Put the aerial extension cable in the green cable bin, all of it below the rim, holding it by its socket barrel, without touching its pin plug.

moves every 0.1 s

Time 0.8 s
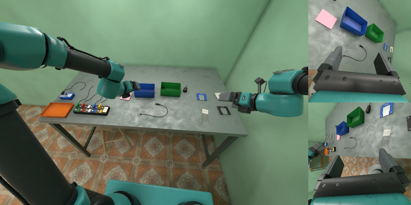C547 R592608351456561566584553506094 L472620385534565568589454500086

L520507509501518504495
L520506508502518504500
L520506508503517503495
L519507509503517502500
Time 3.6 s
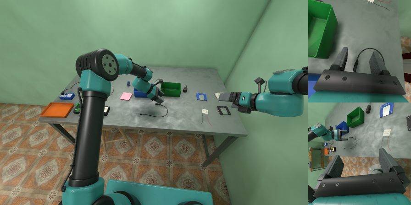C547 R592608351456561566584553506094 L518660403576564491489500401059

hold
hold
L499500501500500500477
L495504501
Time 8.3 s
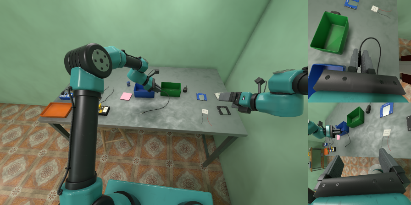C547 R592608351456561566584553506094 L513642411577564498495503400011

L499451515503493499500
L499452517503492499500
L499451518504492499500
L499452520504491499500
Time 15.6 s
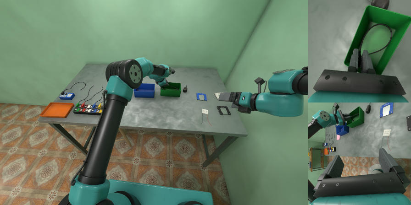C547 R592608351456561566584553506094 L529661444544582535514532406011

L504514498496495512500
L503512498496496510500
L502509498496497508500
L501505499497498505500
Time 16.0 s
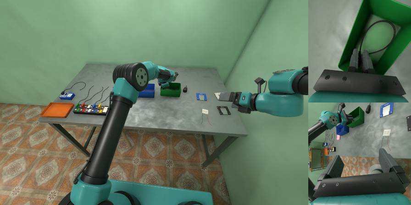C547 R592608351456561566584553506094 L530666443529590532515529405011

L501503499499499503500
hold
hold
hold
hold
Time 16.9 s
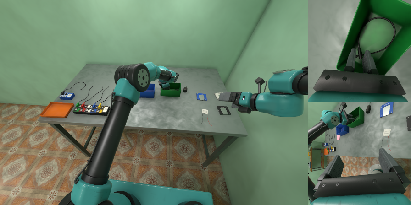C547 R592608351456561566584553506094 L530667443526591532515528405021

hold
L500498500
L500494500
L500484500501500499500
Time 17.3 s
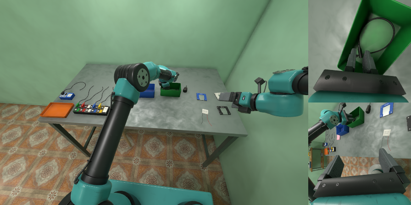C547 R592608351456561566584553506094 L530665443527591532515528405020

L500471500503500498500
L497462500506500496511
L492457500509500492500
L483461500511500490530
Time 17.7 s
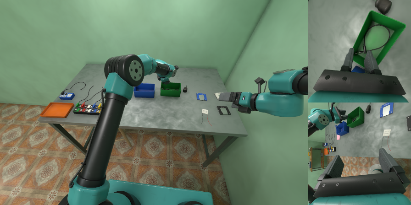C547 R592608351456561566584554506094 L528648443534584541518537409035

L472468498513500489500
L466478497512500490526
L468484496510500492500
L475490497507500494512
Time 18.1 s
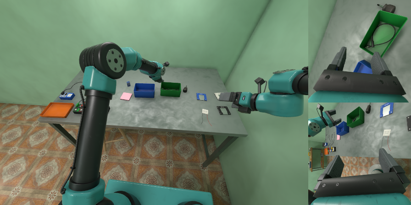C547 R592608351456561566584554506094 L515639441545571554524549416069

L484494498505500496500
L492497500
L497498500501500499500
L500500500
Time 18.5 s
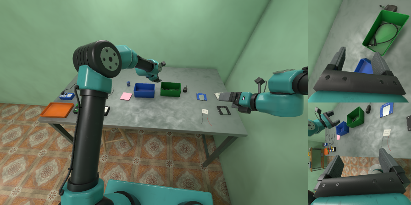C547 R592608351456561566584553506094 L511638441547568557526551418070

hold
hold
hold
hold
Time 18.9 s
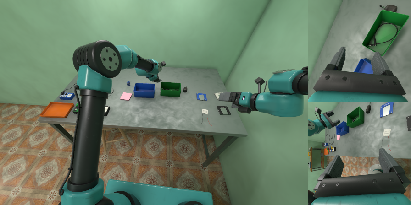C547 R592608351456561566584553506094 L511638441547568557525551418070

hold
hold
hold
hold
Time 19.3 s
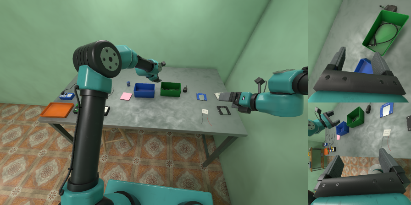C547 R592608351456561566584553506094 L511638441547568556525551418070

done
